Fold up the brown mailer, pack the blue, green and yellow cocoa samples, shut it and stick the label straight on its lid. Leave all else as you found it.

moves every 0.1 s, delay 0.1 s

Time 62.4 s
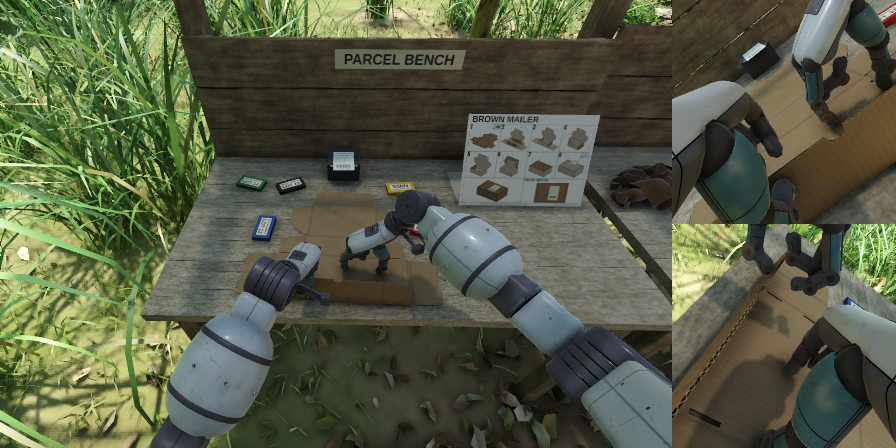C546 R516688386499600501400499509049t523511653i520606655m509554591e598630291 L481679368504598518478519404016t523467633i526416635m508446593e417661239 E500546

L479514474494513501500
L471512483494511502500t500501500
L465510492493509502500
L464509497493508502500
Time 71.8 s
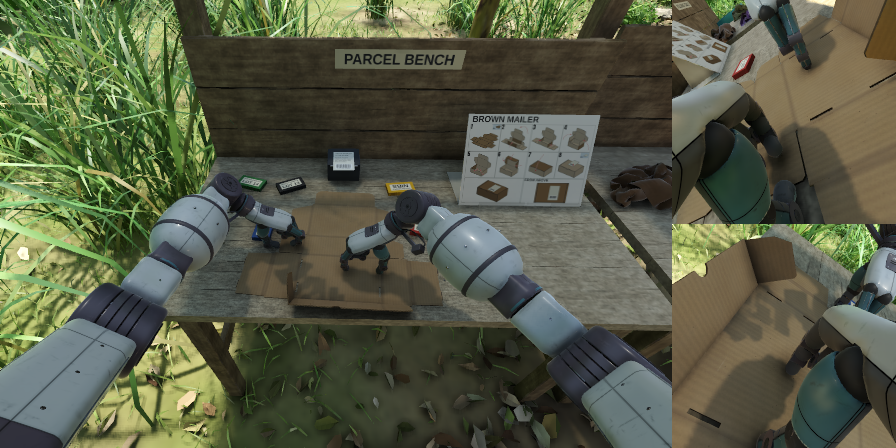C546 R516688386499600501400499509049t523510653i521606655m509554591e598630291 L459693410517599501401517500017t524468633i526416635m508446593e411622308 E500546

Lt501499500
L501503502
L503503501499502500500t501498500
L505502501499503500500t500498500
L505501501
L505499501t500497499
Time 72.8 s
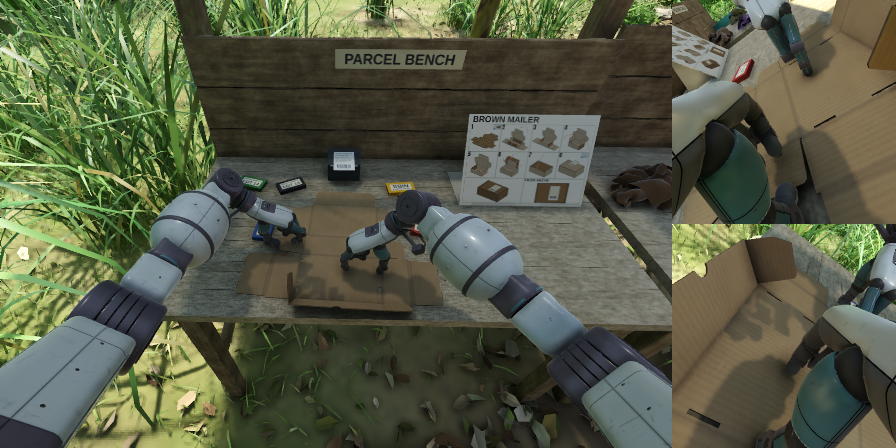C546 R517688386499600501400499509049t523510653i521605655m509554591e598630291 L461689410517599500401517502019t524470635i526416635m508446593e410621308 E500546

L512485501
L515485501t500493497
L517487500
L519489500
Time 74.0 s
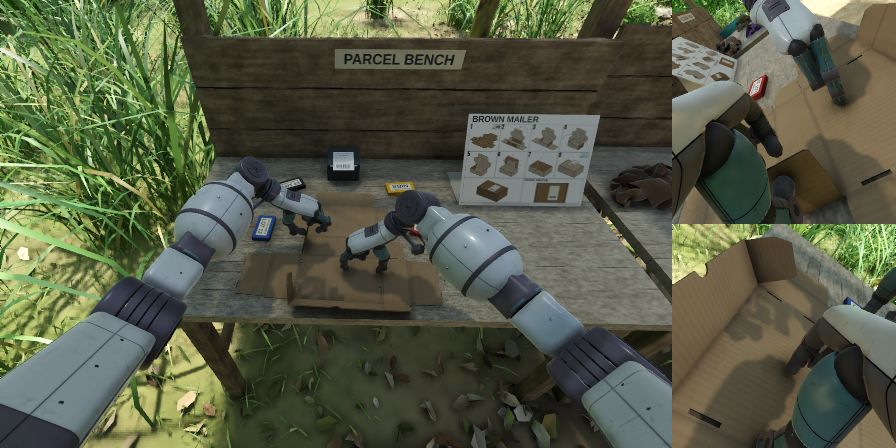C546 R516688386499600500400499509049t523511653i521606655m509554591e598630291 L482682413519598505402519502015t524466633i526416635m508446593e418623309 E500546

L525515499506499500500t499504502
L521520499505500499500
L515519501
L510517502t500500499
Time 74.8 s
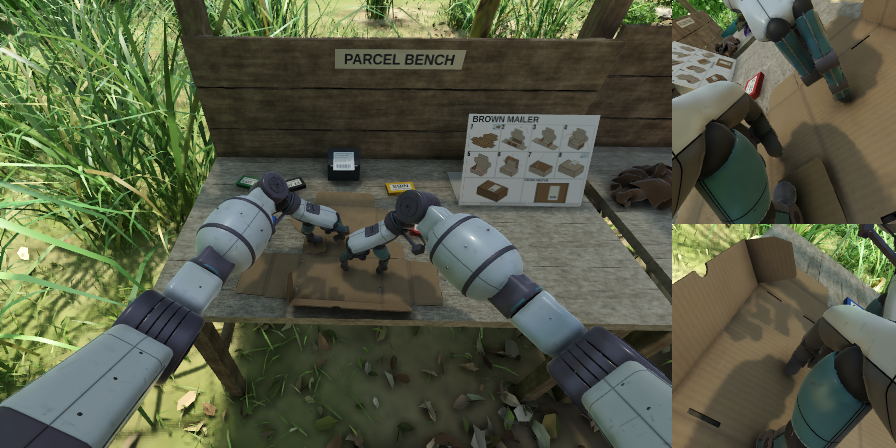C546 R516688386499600501400499509049t523511653i521606655m509554591e598630291 L492691413520597512402519503018t523469634i526416635m508446593e425627307 E500546

R501505498 L493495502497500500500
R501497498 L486486503495500500500t501499500
R501491499i501499500 L479480504494500500500
R500485500t500499500m500500502 L478479501493500500500
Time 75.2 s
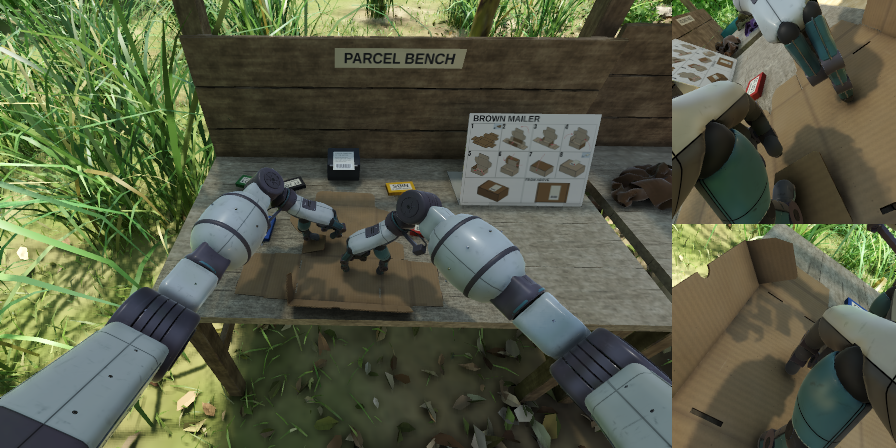C546 R516687384499600500400499509048t522512653i521606655m509554591e598629289 L489687412519598508402519502016t524468633i526416635m508446593e423626307 E500546

R500483499 L482476500493500500500e489484509
R500484498 L487474499494500500500
R500485499 L493472500
R500490499 L499476499
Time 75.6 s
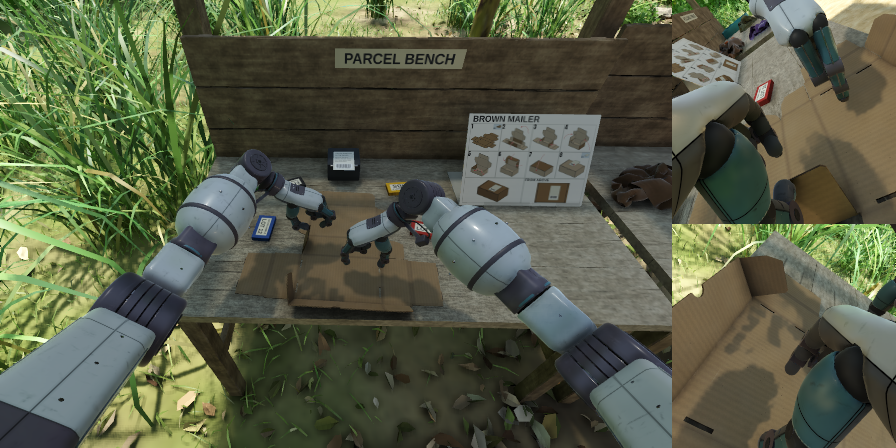C546 R516678385499600501400499509048t521511653i521605655m509554592e601627291 L482674413519598501402519501016t524467633i526416635m508446593e417620311 E500546

R501496498 L500489498
L500499498
R500503499
hold
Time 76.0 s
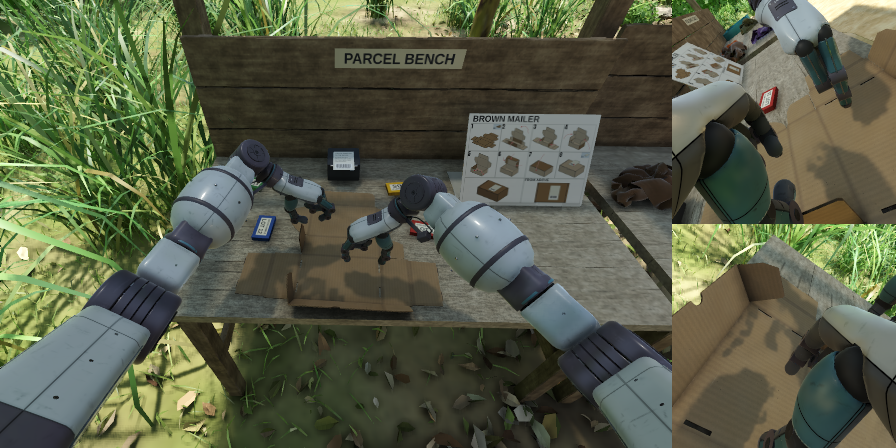C546 R517676385499600501400499509048t521511653i521605655m509554592e601627291 L482670413519598500402519501016t524467633i526416635m508446593e416619311 E500546

hold
hold
hold
R500504498 L500504497
hold
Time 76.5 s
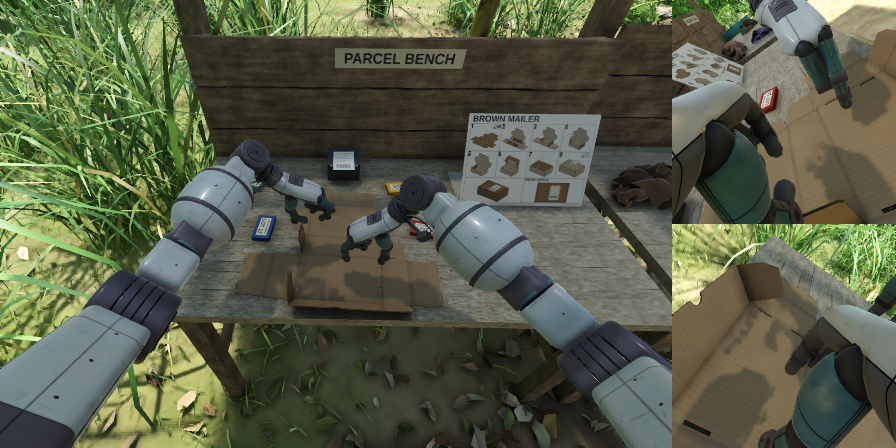C546 R516676385499600500400499509048t521511653i521605655m509554592e601627291 L482670413519598500402519501016t524467633i526416635m508446593e416619311 E500546

hold
hold
R500502500
hold
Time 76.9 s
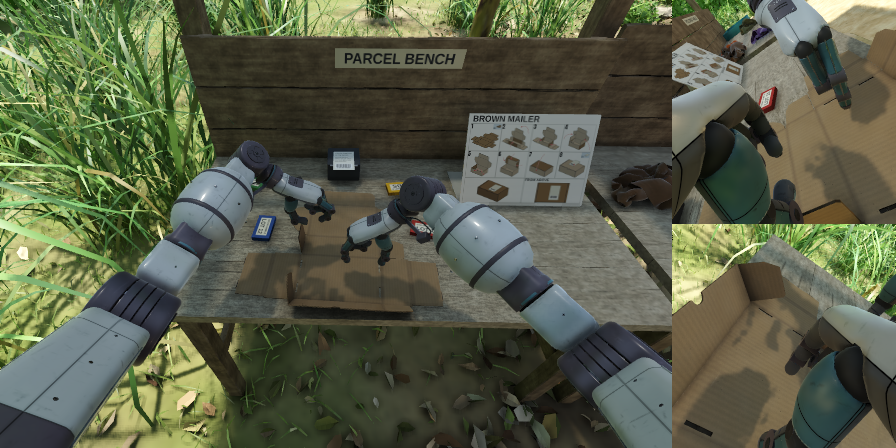C546 R516677385499600500400499509048t521511653i521605655m509554592e601627291 L482670412519598500402519501016t524467633i526416635m508446593e416620310 E500546

R501500499t500501499i500498499 L500501497500499501500t500503500i500497500
R505489497t500505494i500495493 L499498490499494502500t500506500i499494500
R511477493500501500500t502510485i502492487 L498495480498487504500t500509501i499491501
R517468486500506500500t503511481i503491483 L498491469498480505500t498511507i498490507
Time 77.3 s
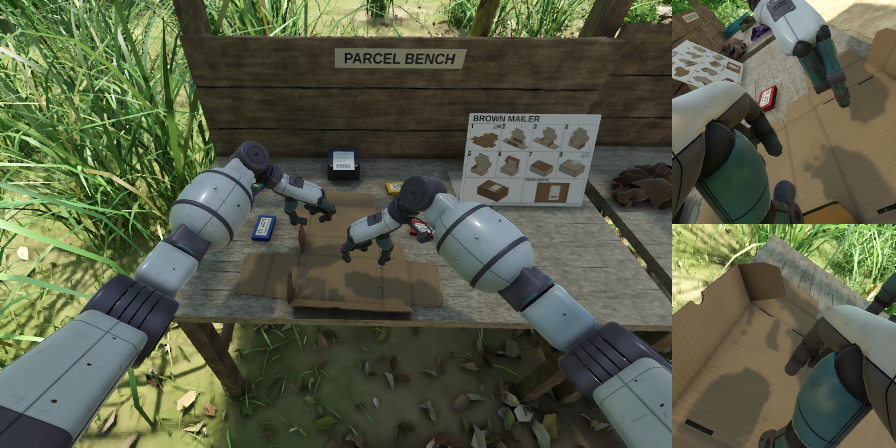C546 R518674384499600500400499509042t522515650i522600651m509554592e604626290 L482670410517599500402517495022t524471633i525412635m508446593e411623305 E500546

R521470479500512500500t502508486i503491487 L498488460498475506500t497511513i498492511
R519486474500520501500t501507493i502491493 L498486456498472506500t497511516i497489517
R516503472500526501500t500506498i501495498 L499488456498472506500t499508513i498491513
R513513470500529501500t500503499i500497499 L505499458497473506500t502504507
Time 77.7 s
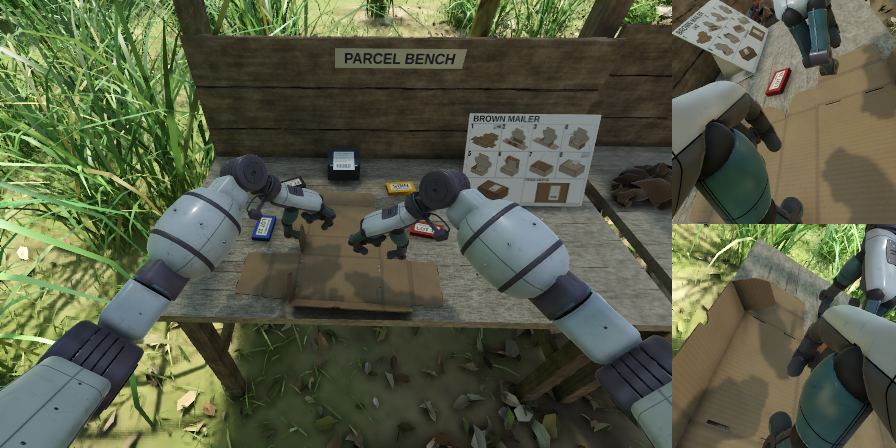C546 R525665376498600501404498529025t524526634i525589636m509554592e616627278 L480665395508600502408508461043t521485648i522398650m508446593e397633288 E500546

R513513471501529501500t499500500i500496500 L511514462497476506500t502501503
R513513471501529501500t500500501 L519533474498485504500t502500501
R513514471501529501500t500503500 L521546487t501502500
R512513471500529501500t501500500 L516549496t498502500
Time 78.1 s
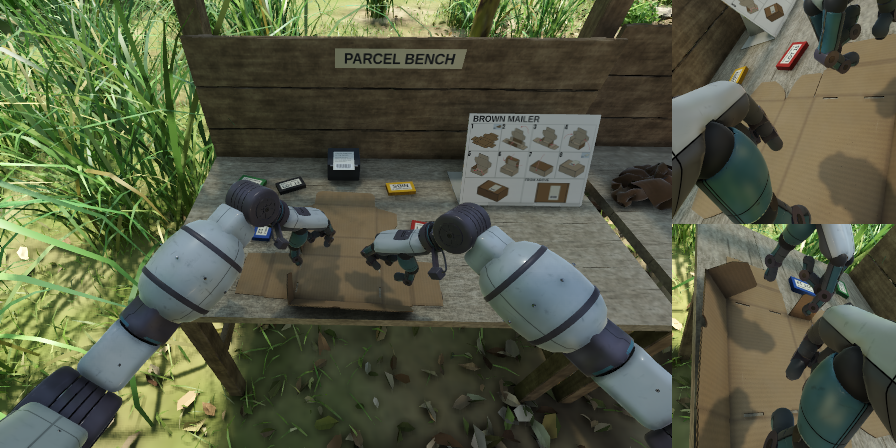C546 R530670364498600503424497564021t524528634i525584635m509554592e623632258 L485672382500600501422501437047t523487653i521395654m508446593e398641278 E500546

R512514472500529501500t501504499i501496499m500500499 L507542499500500500500
R512517473501529500500t500501500i500500499m500500501 L501530500t498501500
R510522474501525500500i500499500 L500522499
R506530482501516500500t500501500i500502500m500500501 L500516499
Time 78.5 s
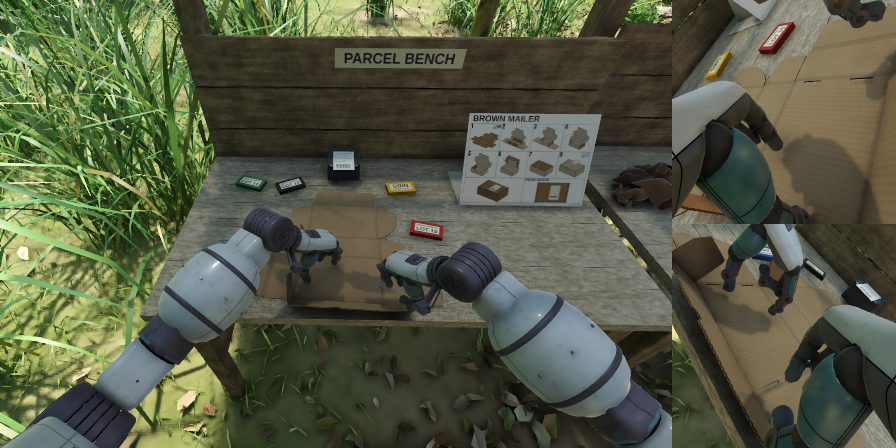C546 R535676353497600504455495589017t524531633i526582635m509554593e621640238 L488687381500600501422501437049t521489653i521395655m508446593e401644274 E500546

R503536492500508499500 L500514500
R501538499t500501500i500501500 L500518500
R501530503 L499521500
R503511511 L498522499
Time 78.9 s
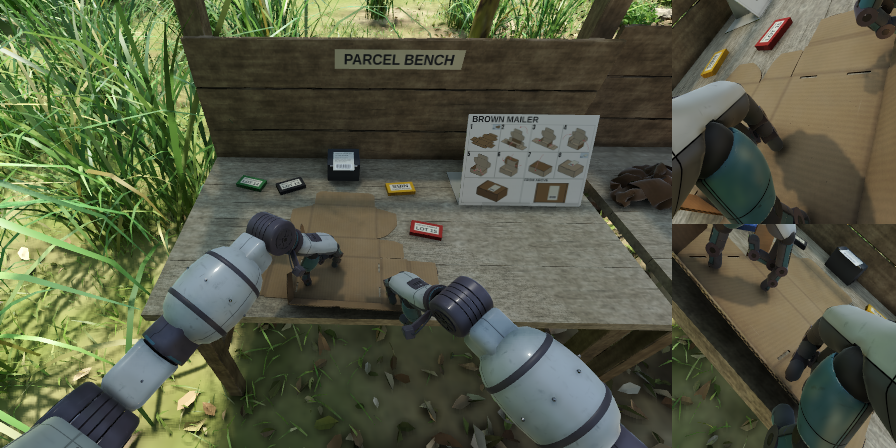C546 R536689351498600505465494594017t524532633i526584635m509554593e616644233 L488689383500600501422500437051t521492653i521396654m508446593e402644276 E500546

R505494518 Lt501497501
R506484525 Lt501496501i500497501
R504481527
R500482528 Li501497501
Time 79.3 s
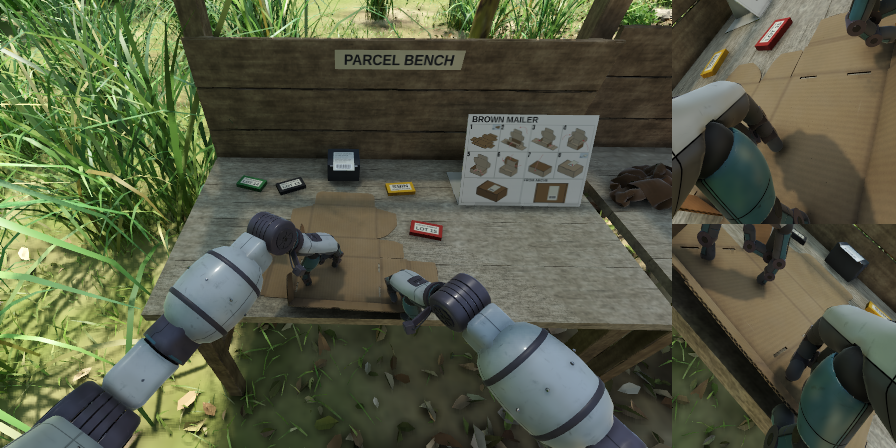C546 R538687357498600505465495593017t524532633i526584635m509554593e617643239 L488689383500600501422500437050t520492653i521396654m508446593e402644277 E500546

R494483528 Lt502495501i501496500
R487485527
R482487524 Lt502495501i501496500
R478489520500499500500t500501499
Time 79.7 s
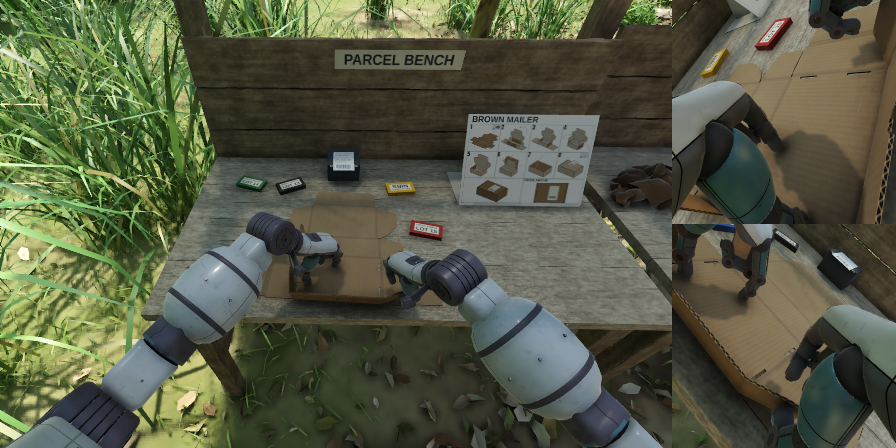C546 R536681366498600505465495593017t524532634i526584635m509554593e612644249 L488689383500600500422500437050t521491653i521396654m508446593e402644277 E500546

R474491515500498500500
R472494508500497500500 Lt502494501
R471498501500496500500t501502499 Li501495500
R473502494500496500500
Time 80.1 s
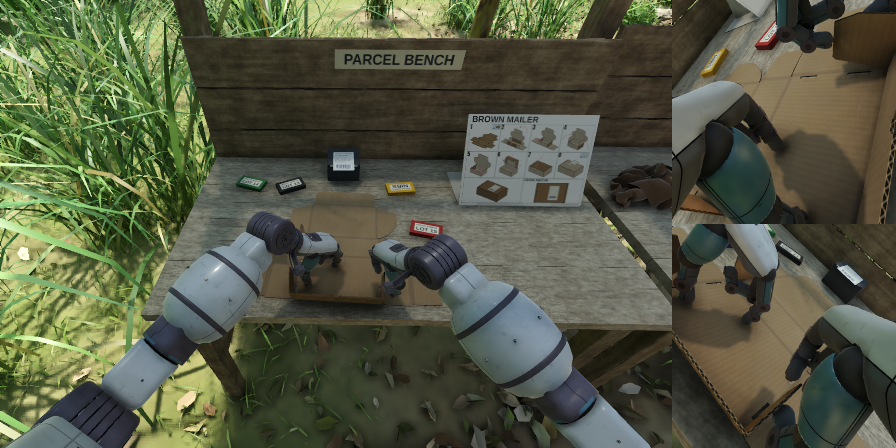C546 R525678369498600505462495592017t523532633i526584635m509554593e606646255 L488689383500600500422500437050t521491653i522396654m508446593e402644277 E500546

R475505490500495500500
R477509487500493500500 Lt501494500
R480511486500492500500t502501500 Li500495501
R484512487500491501500
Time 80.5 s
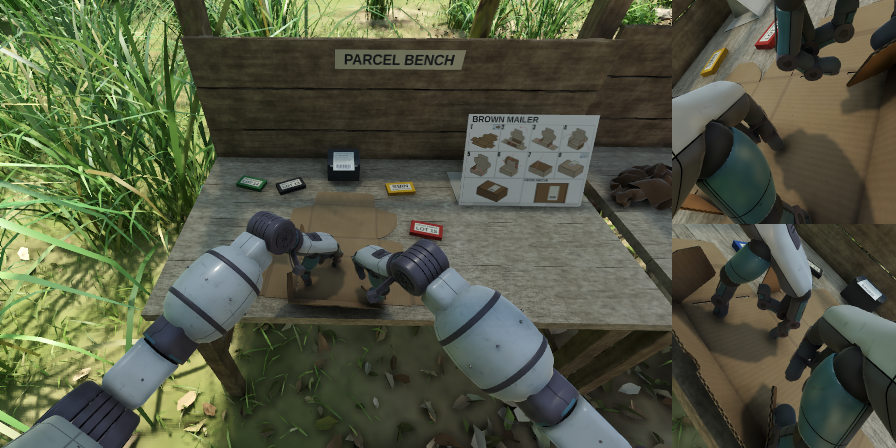C546 R516680364498600505454495589016t523533633i526584635m509554593e603647254 L488689383499600500422500437050t522490654i522395654m508446593e402644277 E500546

R489511490500491501500
R493509494500492500500t502500500 Lt501494500
R495508496500493500500 Lt501494500
hold
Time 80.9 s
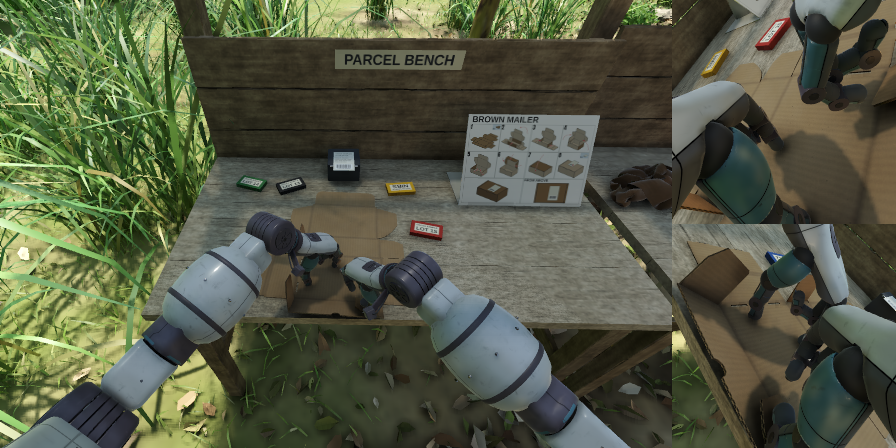C546 R511684359497600505444494582016t524533633i526584635m509554593e605646254 L488689383500600501422500437049t522490653i522395655m508446593e402644276 E500546

R501502503499500501500t501499500 Li499495499
R507495509499505501500 Lt501493500
R514490515499510500500 Li499495499
R519485518500512500500t500499500
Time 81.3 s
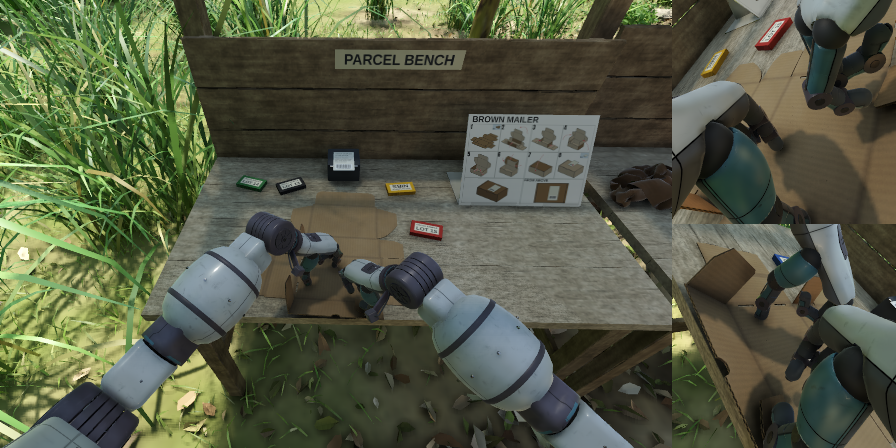C546 R512683359497600505444494583016t525533633i526584635m509554593e606646254 L488689382500600500422500438050t521490653i521395655m508446593e402644277 E500546

R519481518500511500500t499499501
R519474514500507500500
R519469512
R522468512500498500500
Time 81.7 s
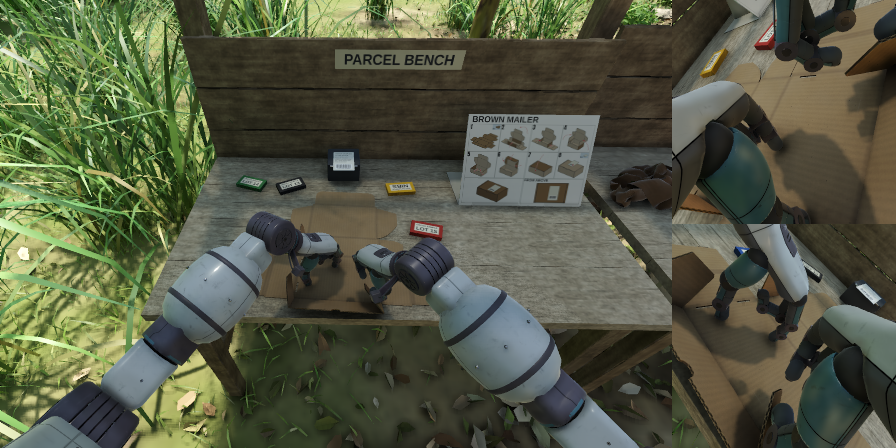C546 R520673365497600505456494590017t525532633i526584635m509554593e607644256 L488689382500600500422500438050t521490653i521395654m508446593e402644277 E500546

R523474517500493500500 Lt501492501
R523492528500484501500 Li500495501
R522511538501476502500
R523522543501472503500
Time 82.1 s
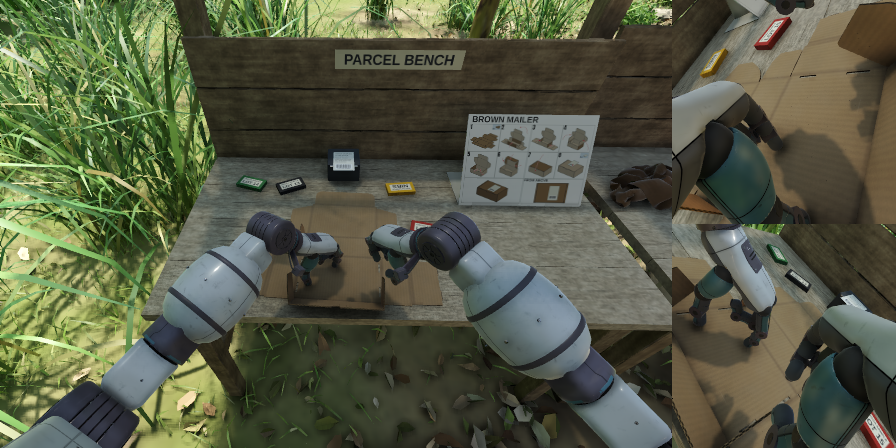C546 R529665373496600506444493582017t525532634i526584635m509554593e616636264 L488689383500600500422500438049t521490653i521395655m508446593e402644277 E500546

R524524545502471504500
R524524545502470504500e496483535
R523524545502470504500
R521524545501471504500
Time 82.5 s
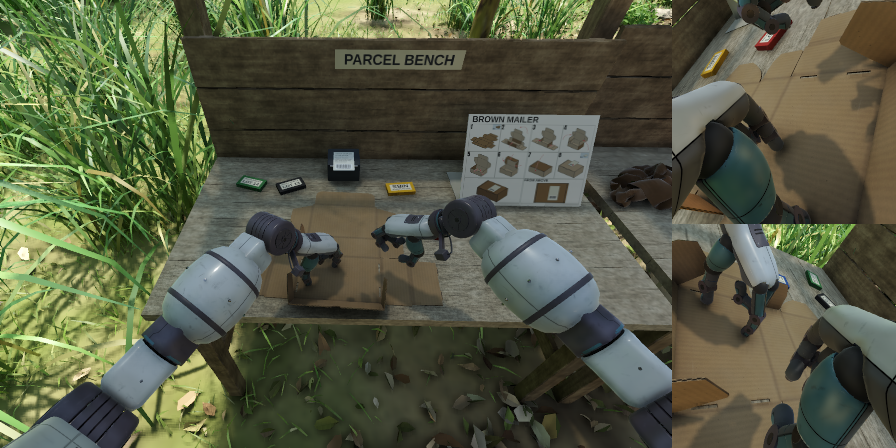C546 R538674389490599506416488553017t525532634i526584635m509554593e616628278 L488689383500600501422500438049t521490653i522395655m508446593e402644277 E500546

R521524544502472504500
R519525539502475503500 Li500494499
R515527532502479502500 Li499494499
R509528520501488500500
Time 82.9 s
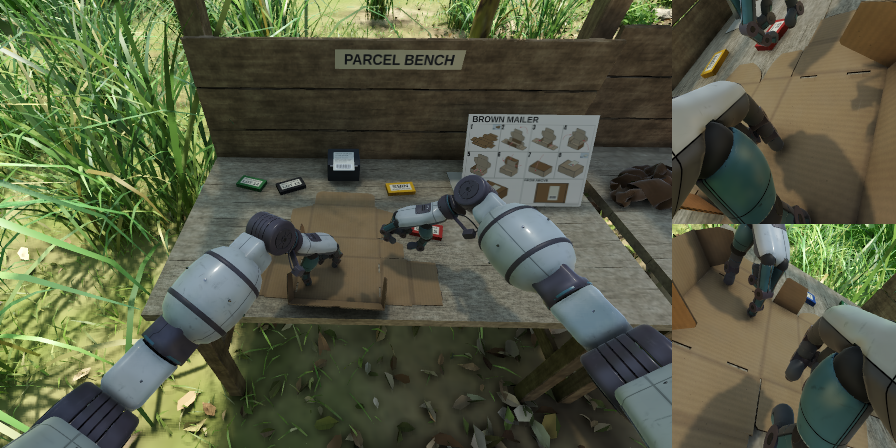C546 R546682404482598503403482518017t525532634i526584635m509554593e602622297 L488689382500600501422500438049t522490653i522395655m508446593e402644277 E500546

R503527509500495499500 Lt500492500
R501519502 Lt500491500
hold
hold
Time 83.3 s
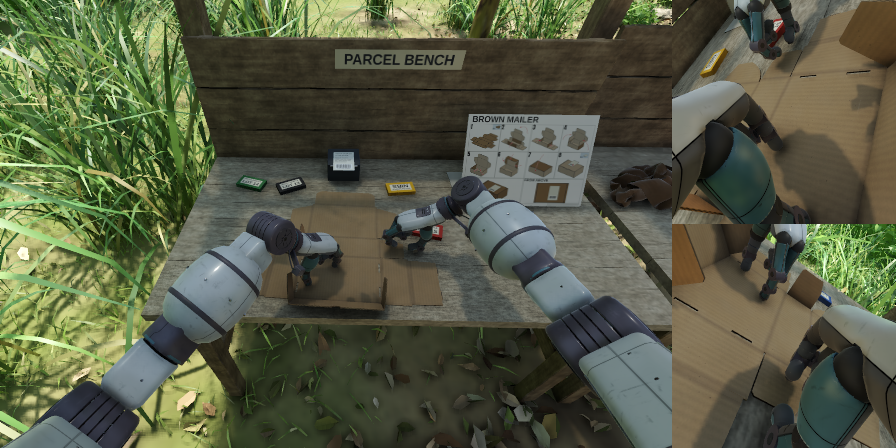C546 R547690407482598502402481510017t525532634i526584635m509554593e597622300 L488689382500600500422500438049t521490653i521394654m508446593e402644277 E500546

hold
hold
hold
R501504503
R501504505
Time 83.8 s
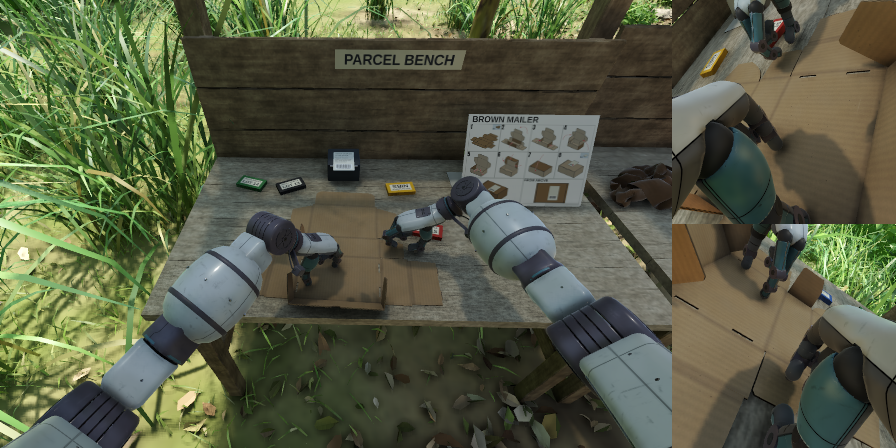C546 R547690407482598503402482511017t525532634i526584635m509554593e598622300 L488689382500600500422500438049t521490653i521394654m508446593e402644277 E500546

R500504506
R500503506 Lt501492500
hold
Lt502492500
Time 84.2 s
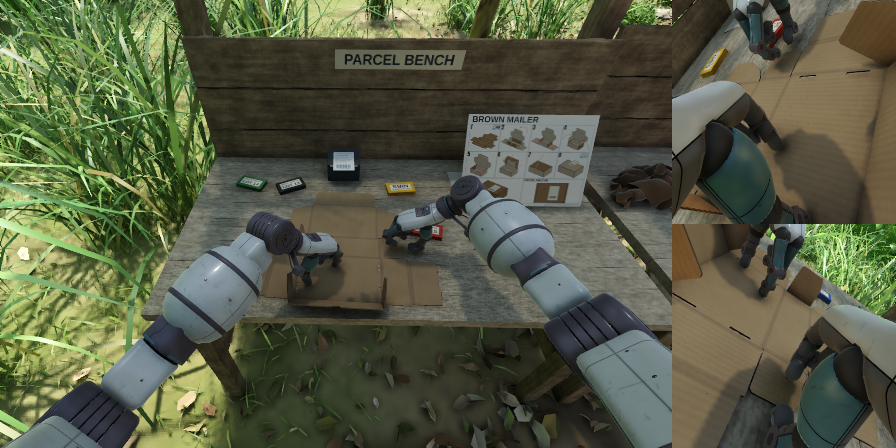C546 R547690408483598503402482511017t525532634i526584635m509554593e597621301 L488689382500600500422500438049t521490653i521394654m508446593e402644277 E500546

R500504502 Li500495501
hold
L500520500
L500519500t502491501i500495500
L500518500t502493501i500493500
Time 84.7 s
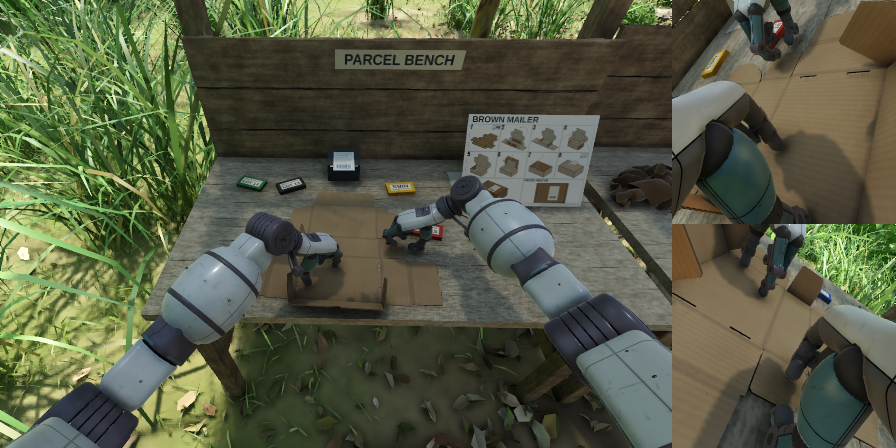C546 R547690408483598503402482511017t525532634i526584635m509554593e597621301 L488689382500600501422501438049t522490653i522395655m508446593e402644276 E500546

Lt500494501i500499500
L501517500t500492500i500504500m501500497
Lt500488499i500508499m501501496
L500517499t500484499i501511499
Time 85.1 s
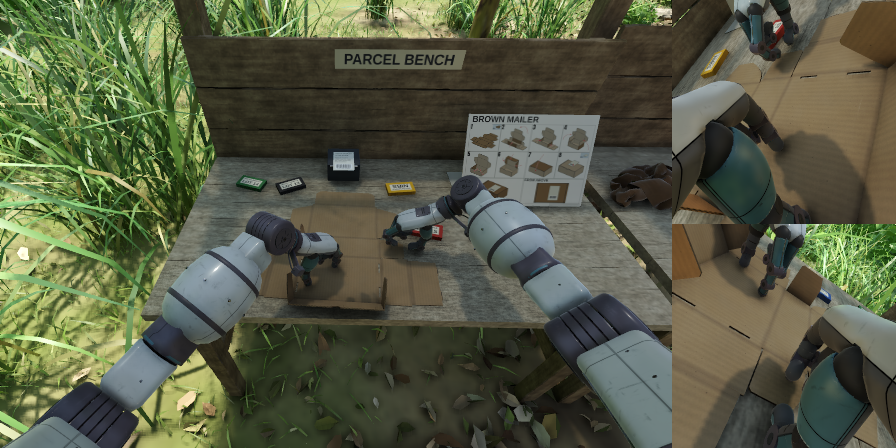C546 R547690408483598503402482511017t525532634i526584635m509554593e597621301 L488689382500600501422500438050t521491653i521396655m509446590e402644276 E500546

Lm500500496
Lt501487500i501508500m500500496
Lt501492500i501504500m500500496
Lt500496500i500501500m500500496
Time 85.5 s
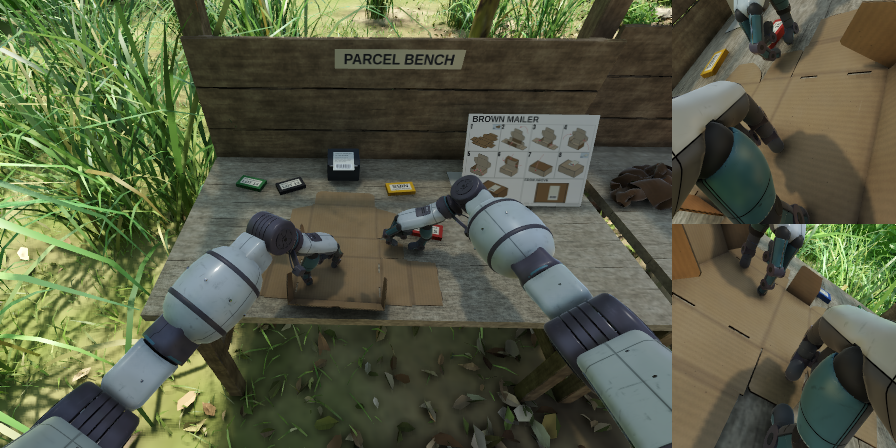C546 R547690408483598503402482511017t525532634i526584635m509554593e597621301 L488689382500600501422500437045t521487653i522398654m509446586e402644276 E500546

R500504501 Lt500499500i500499500m500500496
R500506501 Lm500499498
R500508501 Lt501500500i500498500m500500502
R500509501 Lm500500504
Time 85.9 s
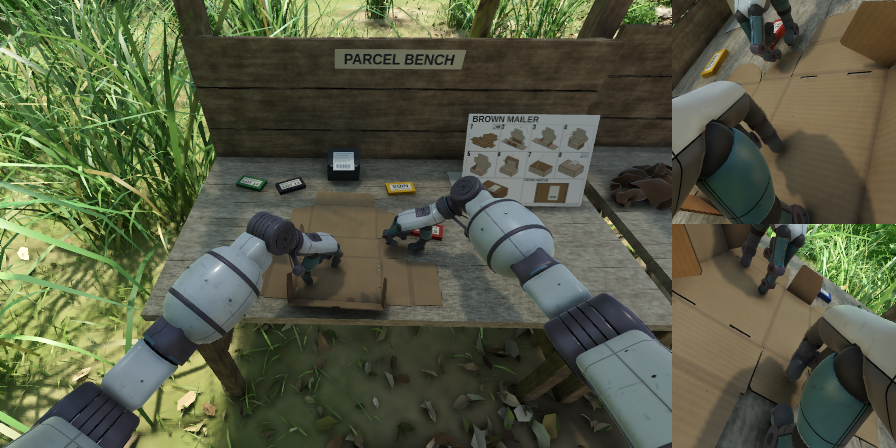C546 R547691408482598503402482511017t525532634i526584635m509554593e596621301 L488689382500600501422500437045t521487653i521398654m509446583e402644276 E500546

R500509501 L498517499i500497500m500500505
R500509501 Lt500501501m500500504
R499509501
R499501501t499500500 Lm500500502
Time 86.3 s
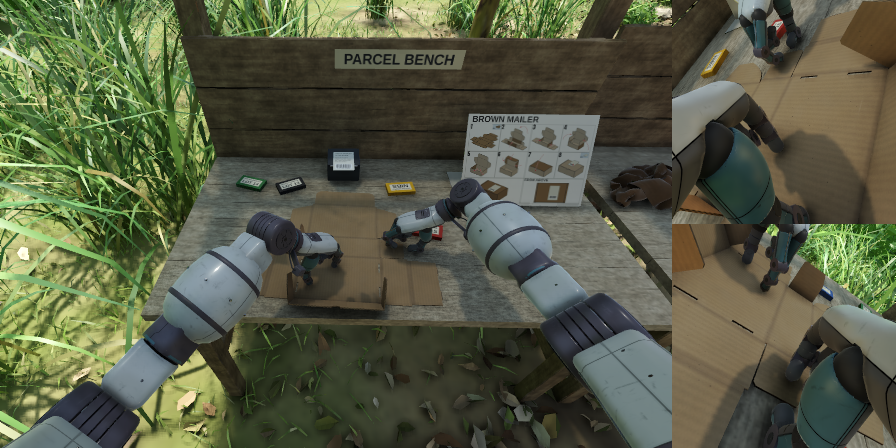C546 R547693408483598503402482511016t525533633i526584635m509554593e595622302 L488689383500600500422500437045t521487653i522398654m509446588e402644277 E500546

Lm500500502
hold
hold
R500502502
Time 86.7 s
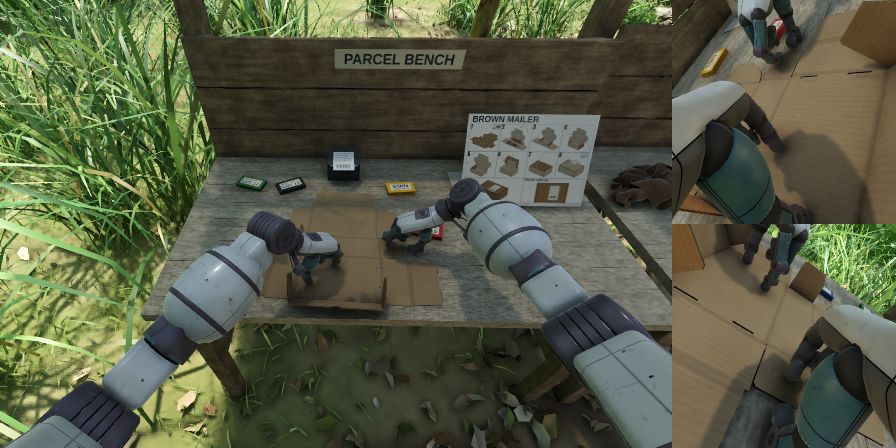C546 R547692408483598502402482511017t524532633i526584635m509554593e596622301 L488689382499600500422500437045t521487653i522398654m509446590e402644276 E500546

hold
R499502502 L498518498
R497502502
R495502502 Lm500500501
R494503502
R494503502
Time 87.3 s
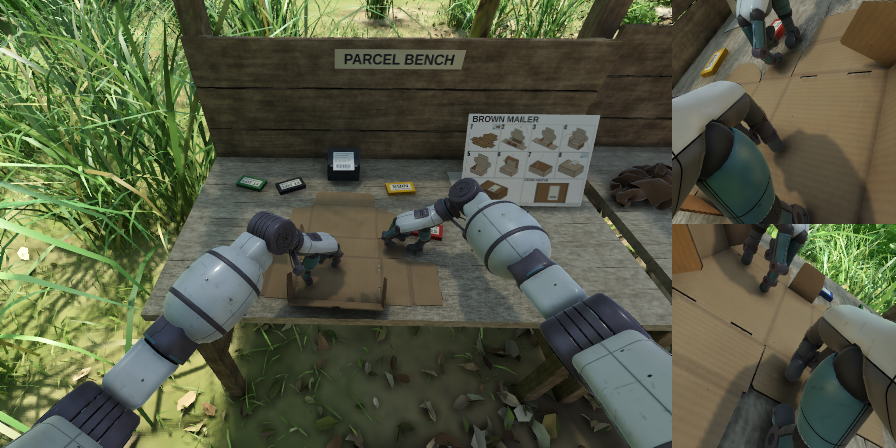C546 R546692408482598502402482511017t524532633i526584635m509554593e595622301 L488689382499600500422500437045t521487653i521398654m509446591e402644276 E500546

R495502502
R495502502
R495502502
R494502502
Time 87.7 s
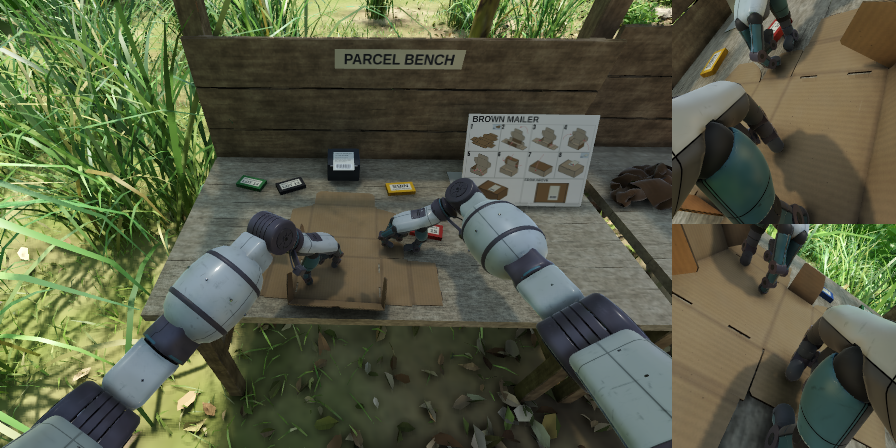C546 R544692408483598503402482511017t524532633i526584635m509554593e594622302 L488689382499600500422500437045t521487653i521398654m509446591e402644276 E500546

R501502501
hold
Rt501501499
R499502502
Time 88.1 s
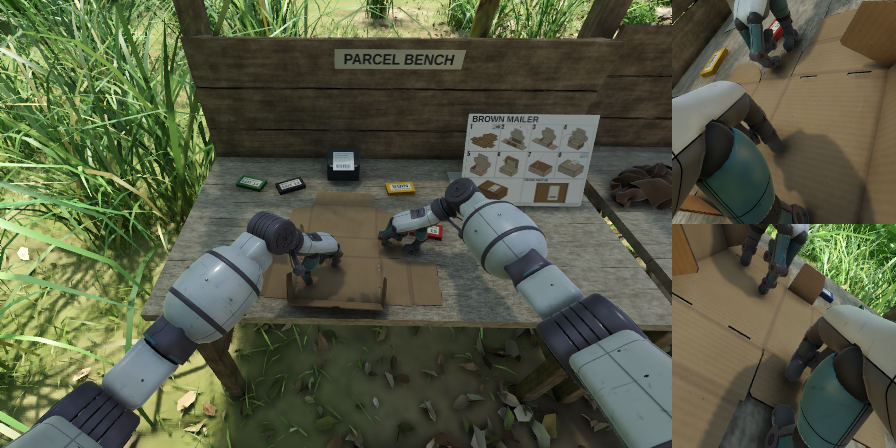C546 R544692408483598503402482511017t524532633i526584635m509554593e594622301 L488689382499600500422500437045t521487653i521398654m509446591e402644276 E500546

hold
hold
R498503502500501500500
R496503502500502500500t500501500
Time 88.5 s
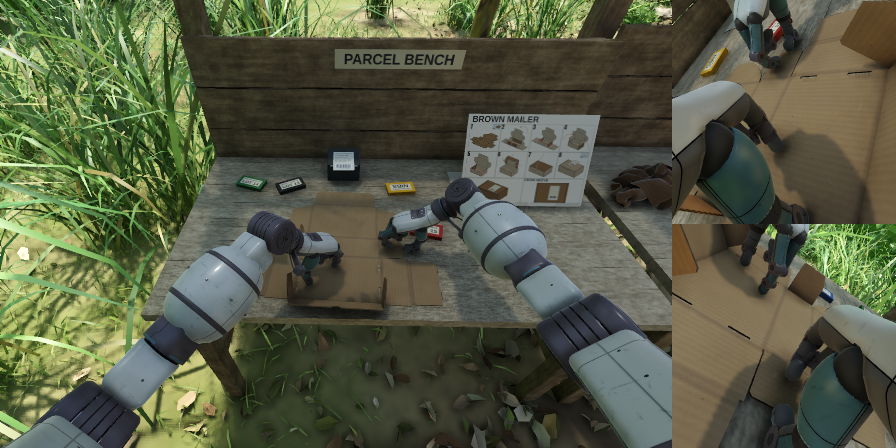C546 R544692408483598503402482511017t525532633i526584635m509554593e594622301 L488689382499600500422500437045t521487653i521398654m509446591e402644276 E500546

R495501502
R495498502
R495494502
R495490502
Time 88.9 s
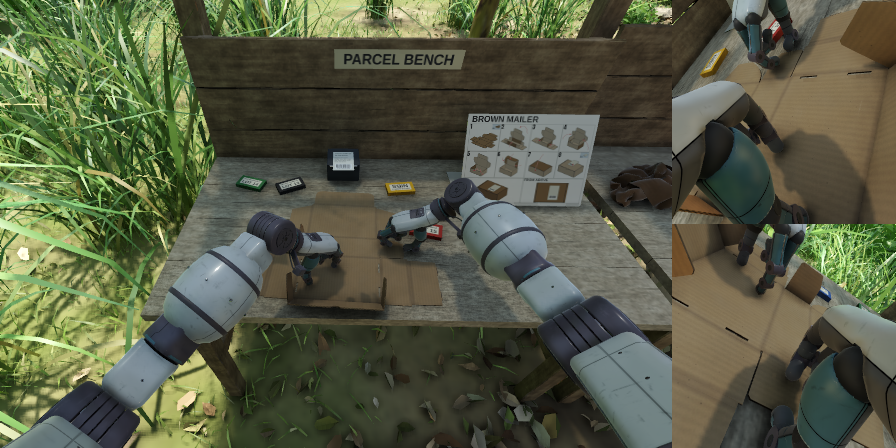C546 R543691408483598503402482512019t524530634i526584635m509554593e595623301 L488689382499600500422500437045t521487653i521398654m509446591e402644276 E500546

R493487502t500503498
R491485503t500504498 L498517498
R488484503499500500500
R486484503
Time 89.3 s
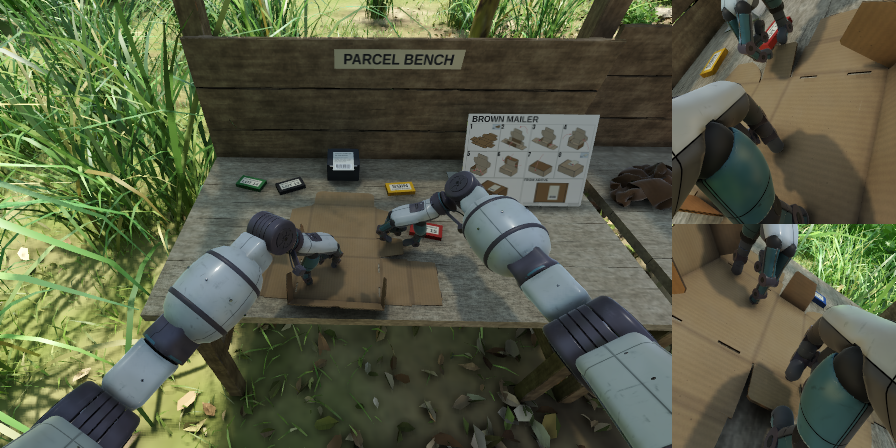C546 R542684409483598503402483513019t524530634i526584635m509554593e596622301 L488689382499600500422500437045t521487653i521398654m509446591e402644276 E500546

R484485503t500505498
R482488503
R481491503
R481494504 L498517499
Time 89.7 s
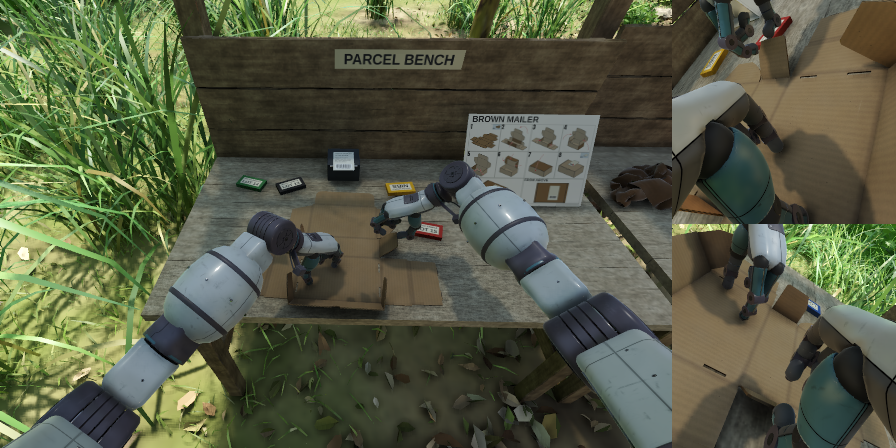C546 R536678409483599503402483513016t524533632i526584635m509554593e596621302 L488689382499600500422500437045t521487653i521398654m509446591e402644277 E500546

R482502506500500502500
R482510509t499501501
R479515508502501501500
R473517506503501500500
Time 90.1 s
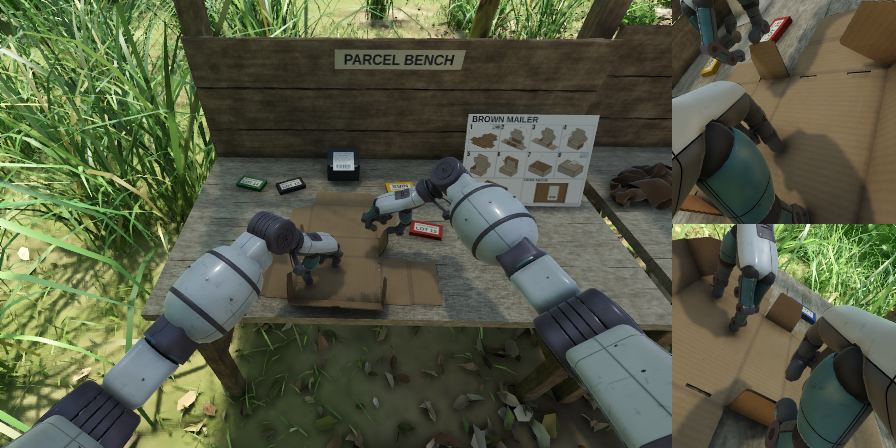C546 R529677412482598504403481513010t525539628i526584635m509554593e592621304 L488689383499600500422500437045t521487653i521398654m509446591e402644277 E500546

R470520504505501500500t499494505 L498518499
R471519505506500500500t499492506
R474513505507500500500t500494504
R477516503506500500500e491507497 L498516498
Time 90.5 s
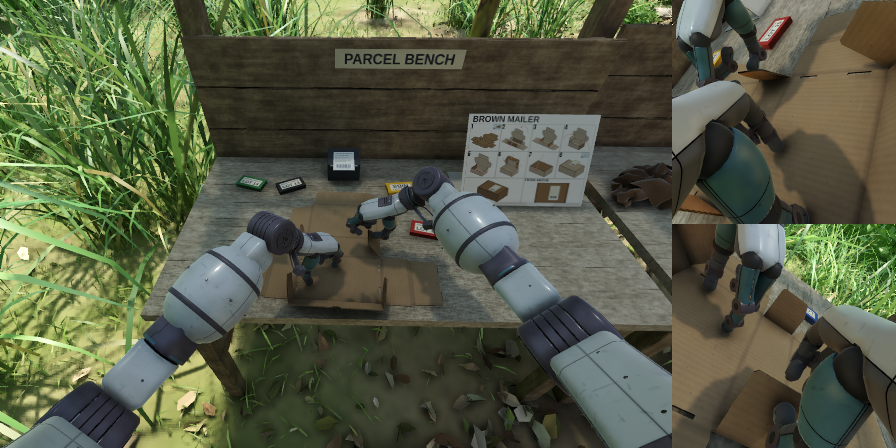C546 R518683412482598512403481512017t523532634i526584635m509554593e587625302 L488689382499600500422500437045t521487653i521398654m509446591e402644276 E500546

R483519502
R489517503
R493513503
R496511501t501501499
